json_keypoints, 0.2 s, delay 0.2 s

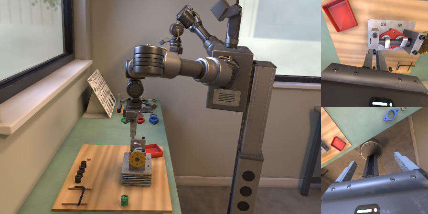R 352 -160 1272, 0 0 -100, 0 -100 0, 110. L 429 337 1043, 0 0 -100, -9 100 0, 12. Base. Camera 92 1431 1533, 19 -93 -30, -97 -22 6
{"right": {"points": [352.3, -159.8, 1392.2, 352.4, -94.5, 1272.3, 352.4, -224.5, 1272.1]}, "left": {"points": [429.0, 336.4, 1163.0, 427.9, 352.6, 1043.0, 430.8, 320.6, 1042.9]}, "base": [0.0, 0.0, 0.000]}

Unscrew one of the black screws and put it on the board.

{"right": {"points": [352.3, -160.1, 1392.1, 352.4, -94.8, 1272.3, 352.4, -224.8, 1272.0]}, "left": {"points": [433.0, 338.2, 1194.3, 434.1, 348.2, 1074.3, 432.7, 328.2, 1074.3]}, "base": [-0.1, 0.0, 0.000]}
